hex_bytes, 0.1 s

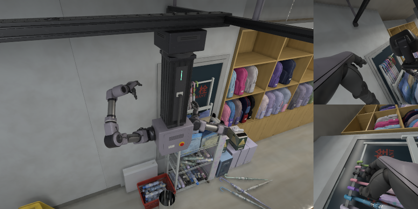R 414 1062 1673, -54 -64 55, 71 0 70, 25, tips 15 27 124, 22 67 125, 5 67 125, -13 67 122, -32 68 110. L -139 655 1185, 34 81 47, -20 55 -81, 96, tips 15 12 123, 26 -105 124, 5 -106 125, -16 -106 122, -40 -102 103. Base. Camera 2579, 0 55 84, 100 -1 0

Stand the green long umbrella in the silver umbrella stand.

800800800800800800BE580080080080080080080080080080080080080080080080080080080080080000080080080080080080080080080080080080080080080091B83D79E
